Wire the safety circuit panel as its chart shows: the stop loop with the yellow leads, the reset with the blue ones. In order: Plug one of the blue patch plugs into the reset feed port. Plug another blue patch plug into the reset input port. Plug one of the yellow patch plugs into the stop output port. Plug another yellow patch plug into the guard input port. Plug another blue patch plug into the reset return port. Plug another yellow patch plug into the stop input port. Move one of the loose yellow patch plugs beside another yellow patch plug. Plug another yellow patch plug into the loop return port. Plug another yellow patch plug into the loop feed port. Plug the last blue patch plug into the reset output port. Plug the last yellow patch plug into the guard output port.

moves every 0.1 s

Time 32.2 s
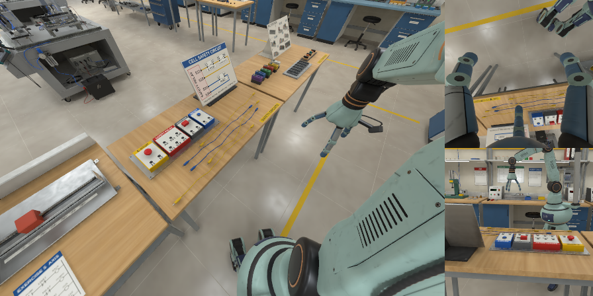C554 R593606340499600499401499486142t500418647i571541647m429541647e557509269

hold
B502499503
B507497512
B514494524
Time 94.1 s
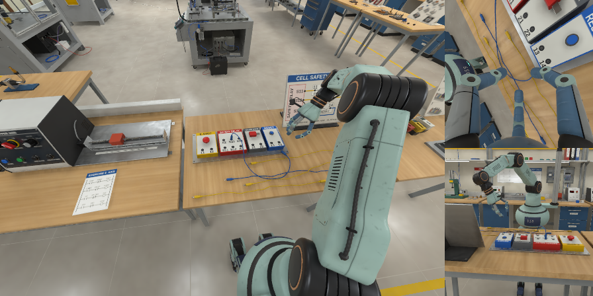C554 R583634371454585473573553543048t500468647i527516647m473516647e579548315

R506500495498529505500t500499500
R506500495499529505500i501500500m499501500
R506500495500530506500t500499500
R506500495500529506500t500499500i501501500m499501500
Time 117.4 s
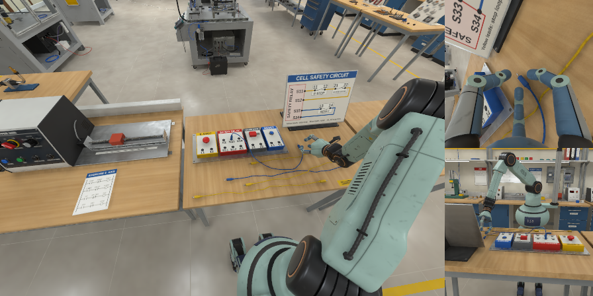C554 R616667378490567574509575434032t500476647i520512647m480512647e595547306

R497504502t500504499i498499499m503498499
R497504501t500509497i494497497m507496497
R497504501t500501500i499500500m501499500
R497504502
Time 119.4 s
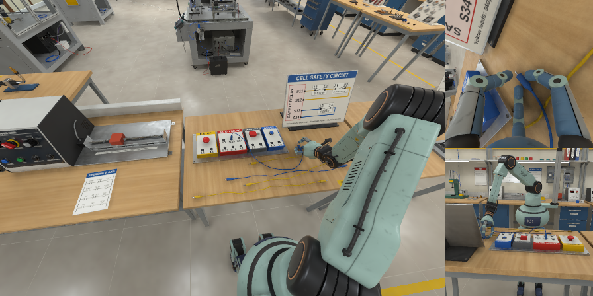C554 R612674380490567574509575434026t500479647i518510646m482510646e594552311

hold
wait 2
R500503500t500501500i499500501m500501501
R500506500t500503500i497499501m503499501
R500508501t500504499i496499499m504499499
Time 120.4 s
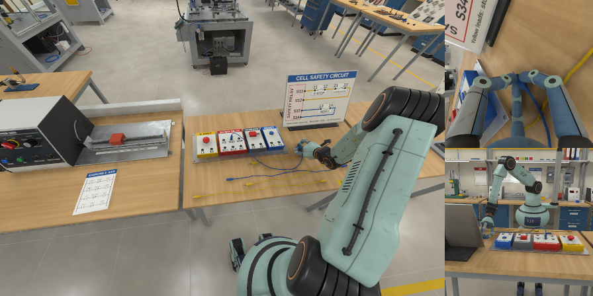C554 R612676381490566574509575434009t500488644i512502643m488502643e594554312

Rt500505498m509500497
hold
R500503501
R500497501
R500491501i491500496
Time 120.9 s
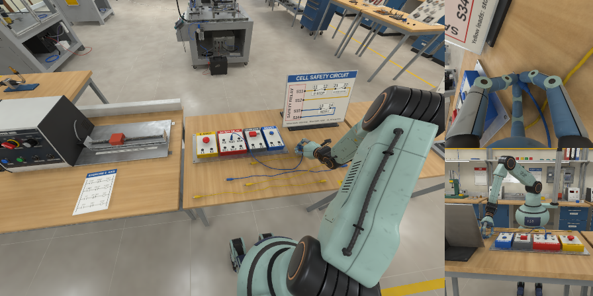C554 R612675380490567574509575434007t500490643i512503644m488503644e594553311

R500487500i490498495m510498495
R500486500t500501500
R500486500
R500487500i490498495
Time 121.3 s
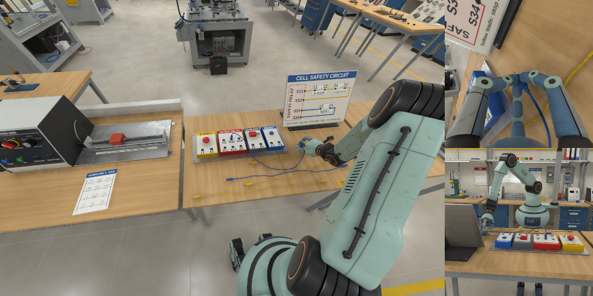C554 R612669380490567574509575434007t500490643i512504644m488503644e592548309

R500492500
R500497500m511498495
Ri489498495
hold
R500499500
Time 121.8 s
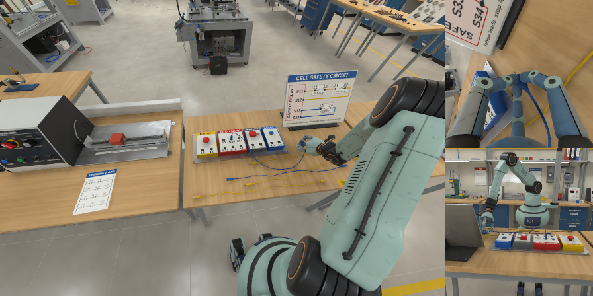C554 R612667380490567574509575434007t500490643i512504644m488503644e592547308

R500489500
R500477500
R500466500
R500458500i489498494
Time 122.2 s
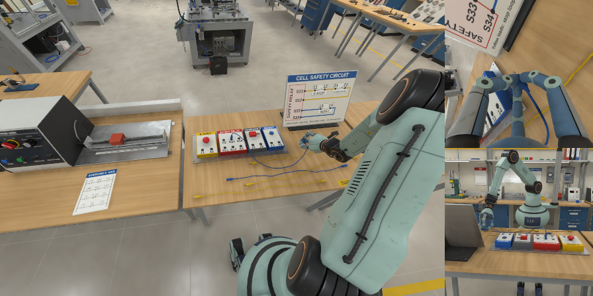C554 R612658380490566574509575434007t500490643i512504644m488503644e589540304

R500455500
R499457500499499500500t500500499
R492472501498493502500m512498494
R486488502497487503500t499500500
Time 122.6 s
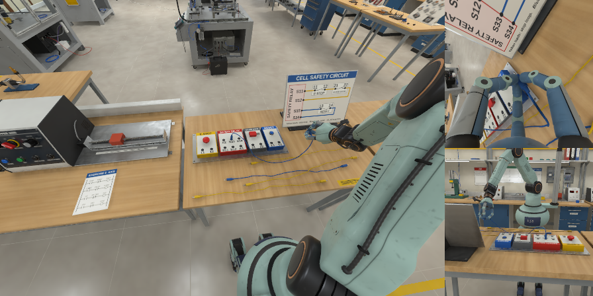C554 R610641381486567573511574434007t500490643i511504644m488503644e583530297

R485497502495485503500i489499495
R485498501494485502500
R484497501494484502500
R484497501493484501500m512499494
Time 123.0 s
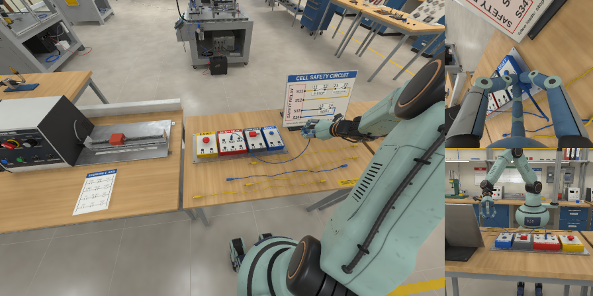C554 R603640381468572562524569432007t500490643i511504644m488503644e584531298

R485497501492485499500
R486497502492485498500
R486497502491486497500i488499494
R486497502491487496500
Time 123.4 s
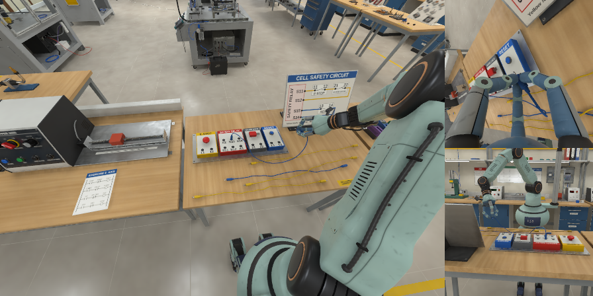C554 R596639381459580544541559431007t500490643i511504644m488504644e582533300

R486497502491487494500t500499501
R486497502490487493500
R486497502490488493500
R487498502491489492500
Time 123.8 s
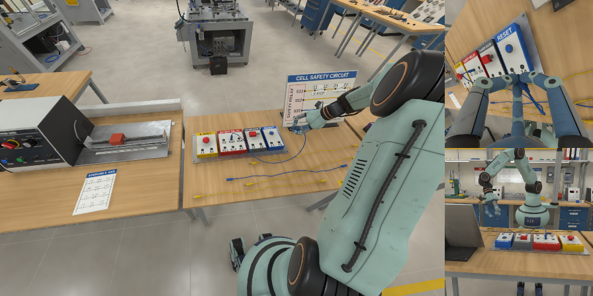C554 R590638381460589524560545433008t500489644i511504644m488504644e578534303

R487497502491490491500
R486497502491490490500t500501500
R486497502491490490500
R486498502491490489500m513498494
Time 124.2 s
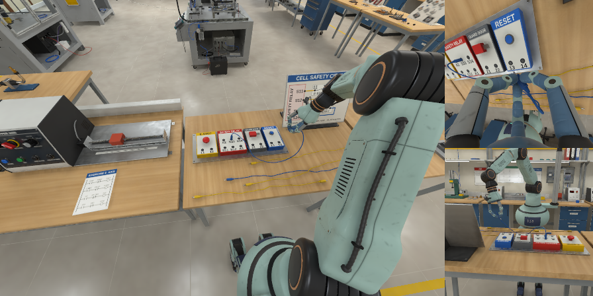C554 R585637381472596506575526439007t500490644i511504644m488504644e573535307

R487498501492491488500
R486498501492492487500
R486498501492493487500
R487498502493493487500m513498493
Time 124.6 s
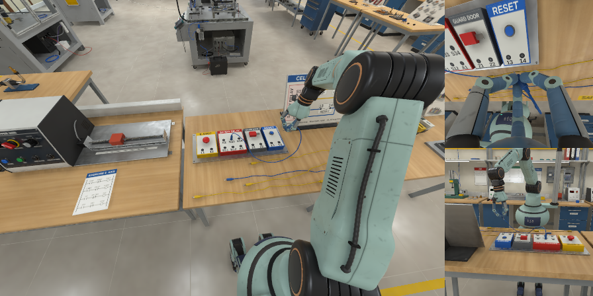C554 R580636381490599492585504447007t500490644i511504644m488504644e565536310

R487498501493492487500
R486498501494493486500
R486499501495493485500
R487498501495494485500
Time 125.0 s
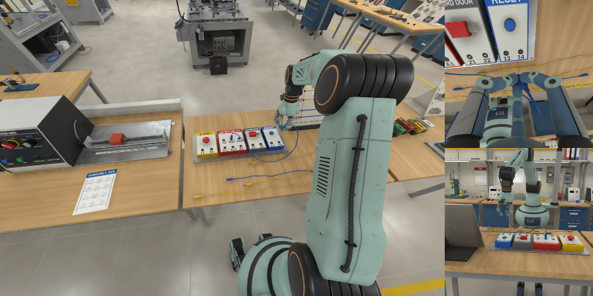C554 R575636381512598484588482457007t500490644i511504644m488504644e557538313

R488498501495494485500
R488499500496494485500t500500499
R488500500497494484500
R487499500497494484500
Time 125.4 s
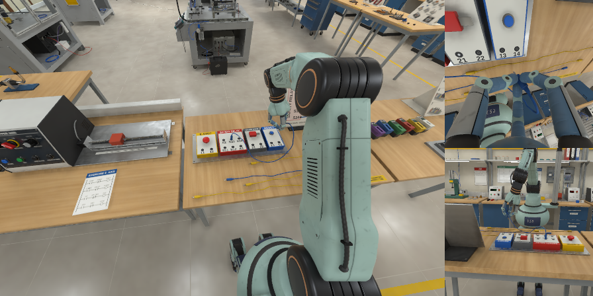C554 R570635381536591480585460467007t500489644i511504644m488504644e549540315

R487499500498493484500
R488502500498494485500t500500501m513499494
R493518500499496490500
R498534500
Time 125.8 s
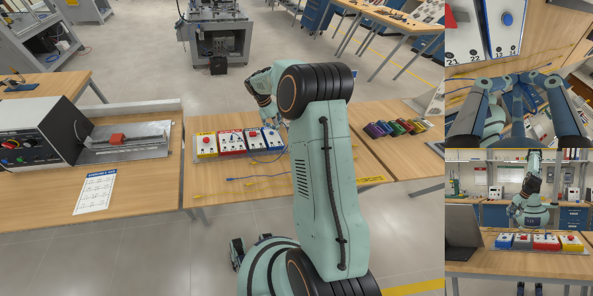C554 R566637381555582482578442475008t500489644i511504644m488504644e542544317

R500540500
R500537500
R500529500
R500520500
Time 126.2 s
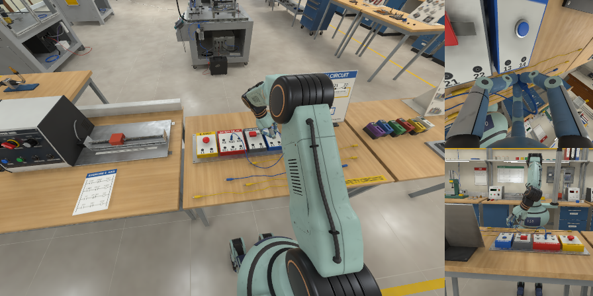C554 R566653381555581482577442475008t500489644i511504644m488504644e541552322

R500510500
R500503500m513499493
hold
hold
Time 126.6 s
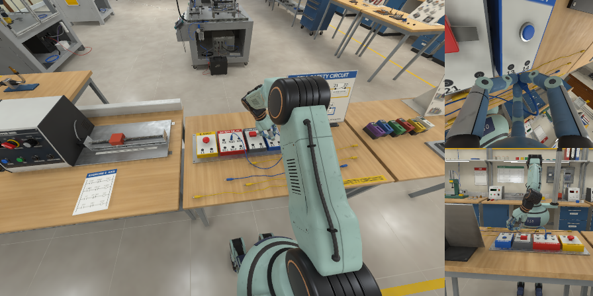C554 R566656381555581482577442475008t500489644i511504644m488504644e541553323

R500504500
R501509501
R500509501
R500506501
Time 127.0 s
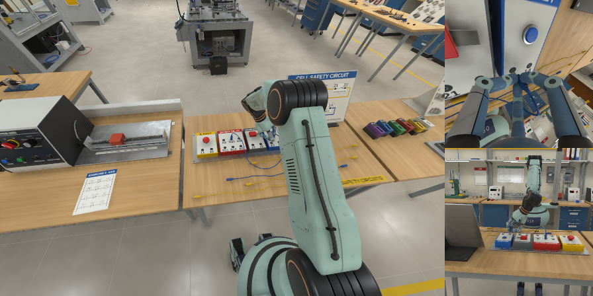C554 R566658381555581482577442475008t500489644i511504644m488504644e541555323

R500504500
R501503498
R502502497
R502502498
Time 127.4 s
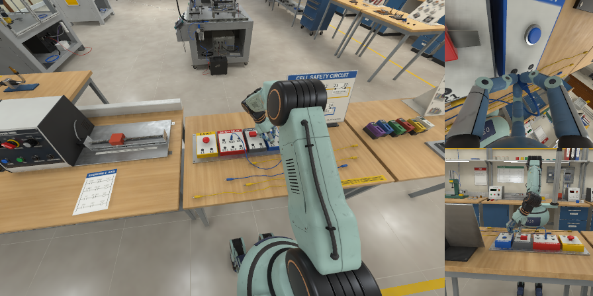C554 R567660381555582482578442475008t500489644i511504644m488504644e541555324

R501503499
R500503499
R500503500
R500503500
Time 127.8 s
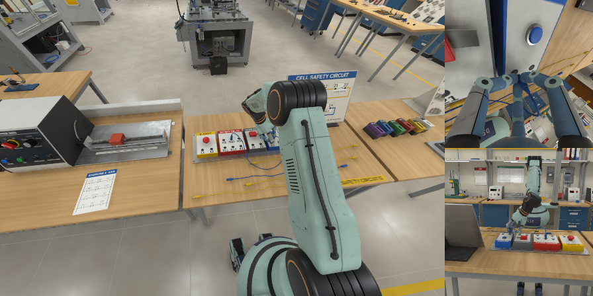C554 R567661380555582482577442475008t500489644i511505644m488504643e541556324

Ri487498494m513498494
hold
hold
Rt500504498i483495490m518495490
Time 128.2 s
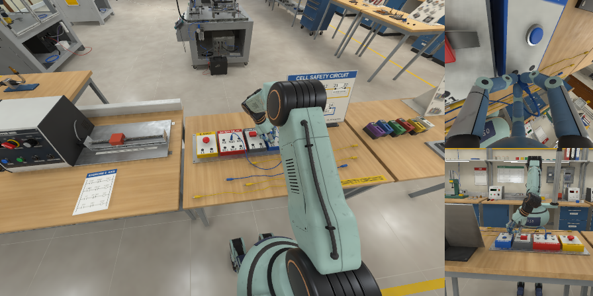C554 R567661380555582482577442475008t500489644i511505644m488504644e541556324

R500502500t500505497i482494489m519494489
R499504500i481494489m519494488
R498507500
R498508501
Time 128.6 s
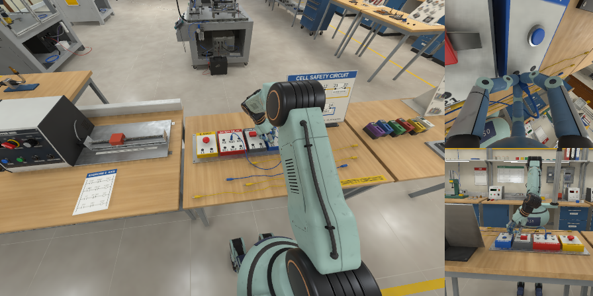C554 R566662381555581482577442475006t500492643i511505643m489504643e541557324

R499508501t500502499m519495489
R499507500
Ri482494490
R500506500t500500501
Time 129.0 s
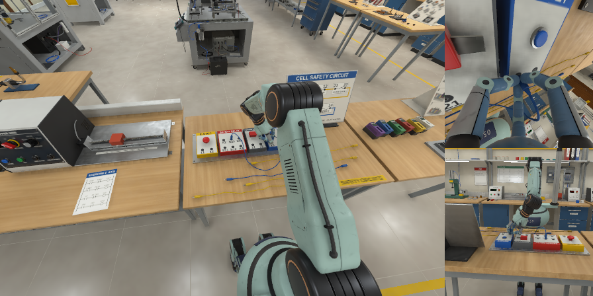C554 R566663381555581482577442475005t500493642i511505643m489505643e540557325

hold
Ri484494491m517494490
R500504500t500500499i492497496m508497496
R500501500i499500500m501500500
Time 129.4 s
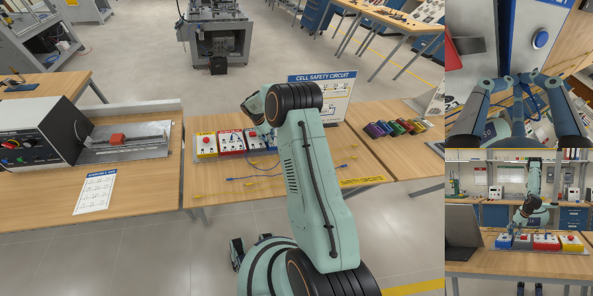C554 R566663381555581482577442475005t500493643i511505643m489504643e540558325

R501498500t500498499i502502500m498501500
R501497500t500499500i500501500m500501500
R501496500501500503500t500498501i501502500m499502500
R501496500503500509500t500497500i502502500m498502500
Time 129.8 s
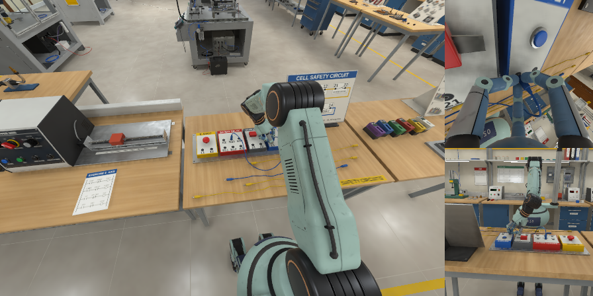C554 R566662381554582483578443475008t500491642i513506643m488505643e541556324

R502497499504500513500t500497500i503503500m497503500
R504497498505500515500
R505497498505500515500t500496501i501501501m498501501
R505497499505500516500t500494502i501501501m499501501
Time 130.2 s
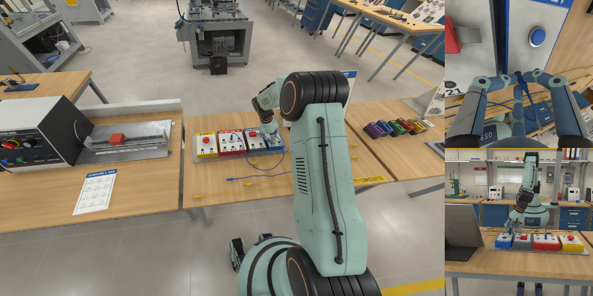C554 R567661380536593489588462471015t500488643i515508644m485507643e547548320

R504497499505500516500t500493503i502501502m498502502
R505497499505500516500t500494503i503502502m498503502
R505497499505500515500t500495502m497503502
R505497499504500513500
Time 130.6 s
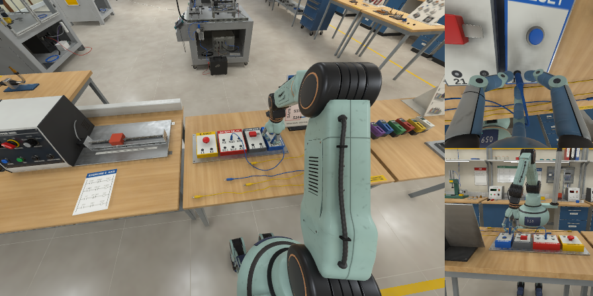C554 R568660380513599496594486470024t500480646i518510646m483510645e554542316

R504498499503500511500i501501501
R503499499503500509500
hold
R501500499501500502500
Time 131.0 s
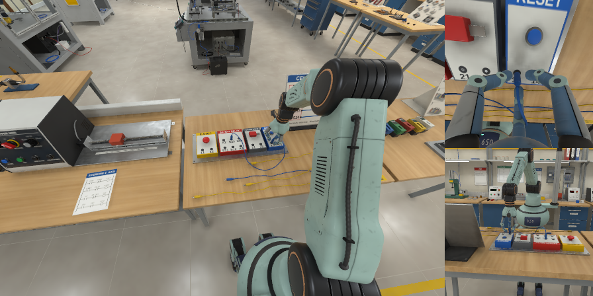C554 R569659380501600500595499469027t500479646i519511647m481511646e558540314

R500500500
hold
hold
R498501500
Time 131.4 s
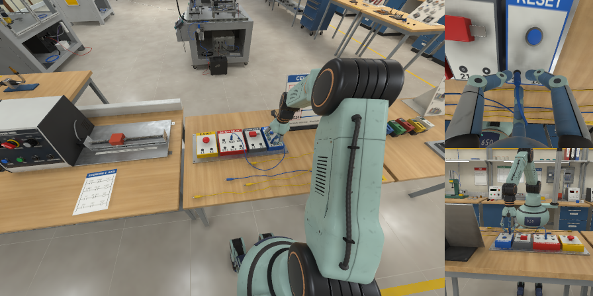C554 R569659380500600500595500469027t500479646i519511647m481511646e559540314

R496501501t500504501i495498500m503498501
hold
Rt500505500i495497500m504498500
Rt500506500i495497500m505497500
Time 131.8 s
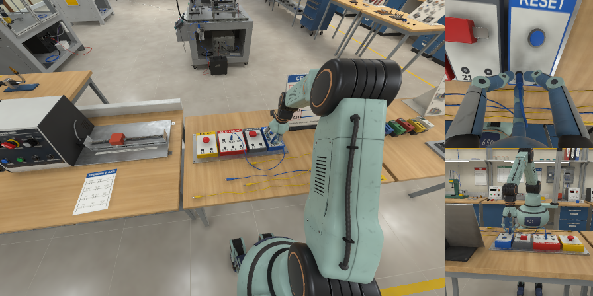C554 R568660380500600500595500469020t500482647i515509647m484509647e558541315

Rt500506500i495497500m505497500
Rt500506500i495497500m505497500
Rt500506500i495497500m505497500
Rt500502499i498499499m502499499
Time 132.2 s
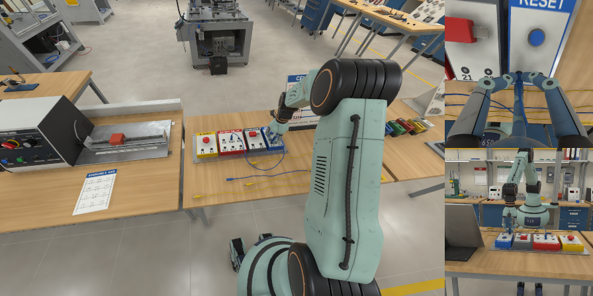C554 R568659380500600500595500469010t500489648i511506648m488507648e558541315

Rt500512494i485491491m515492491
Rt500522487i474485481m527485481
Rt500527482i467481472m533481473
Rt500526483i468481473
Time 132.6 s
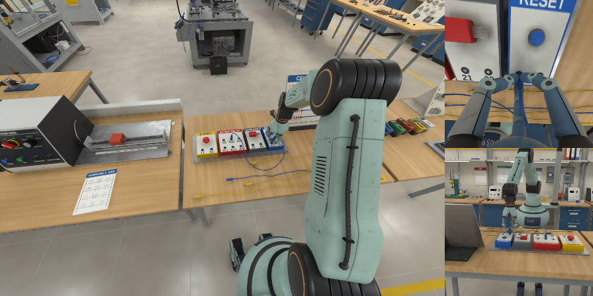C554 R568660380500600500595500469006t500491646i509505647m489507647e558541315

R500500500
R500502500
R500504500
R500506500
R500509500
